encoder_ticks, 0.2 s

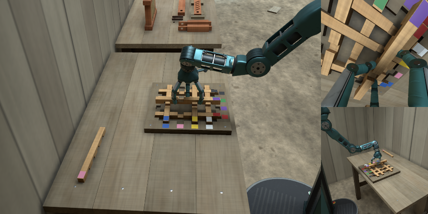R joints -13 32 67 -36 -93 -102, 565 57 67, -2 7 -100, -35 93 7, 70, tips 0 -4 150, 54 31 155, -55 32 155. Torso joints 761. Base. Camera 159 1166 890, 35 -72 -60, -91 -42 -4
1899,2417,2814,1641,986,893,70,0,-4,150,54,31,155,-55,32,155,761,0,0,2048

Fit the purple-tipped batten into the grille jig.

1907,2422,2790,1637,1002,901,55,0,3,145,47,28,155,-48,28,155,761,0,0,2048
